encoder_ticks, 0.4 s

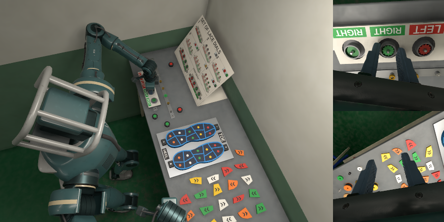R joints 129 63 -97 115 -62 107 -124, 350 -270 311, 0 0 -100, 0 100 0, 44. L joints 56 99 -75 127 82 -72 30, 286 415 38, 0 1 -100, 1 100 1, 29. Torso joints 409. Base. Camera 317 -295 1156, 4 45 -89, 100 -4 3
3514,2762,944,3361,1348,3263,636,44,2682,3169,1191,3489,2978,1230,2386,29,409,0,0,2048

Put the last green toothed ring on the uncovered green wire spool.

3514,2762,944,3361,1348,3263,636,44,2692,3175,1208,3495,2996,1208,2382,29,409,0,0,2048
